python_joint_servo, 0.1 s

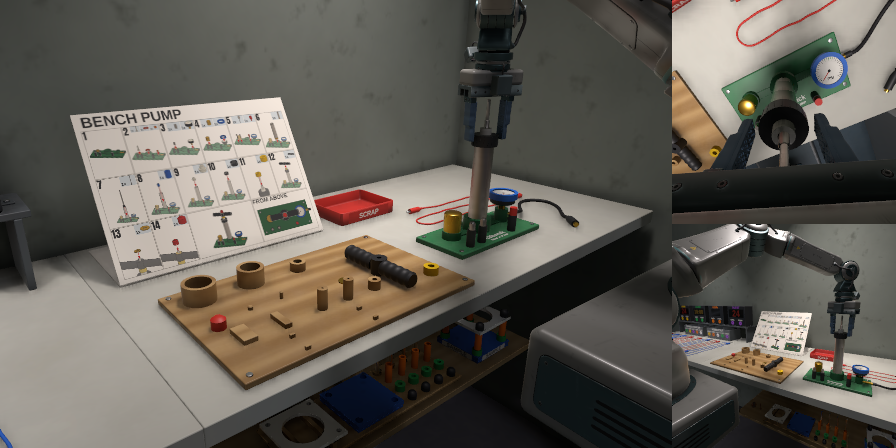R joints -9 53 -57 82 45 70 144, 601 -238 201, 1 0 -100, -29 -96 0, 61. Torso joints 542. Base. Camera -61 591 386, 77 -54 -34, -58 -81 0
arm.servo_j([-0.154, 0.917, -0.997, 1.424, 0.791, 1.223, 2.510])
arm.gripper.move(0.061)
torso.move(0.542)
base.move(0.000, 0.000, 0.000)

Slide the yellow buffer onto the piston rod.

arm.servo_j([-0.156, 0.915, -1.001, 1.421, 0.789, 1.230, 2.521])
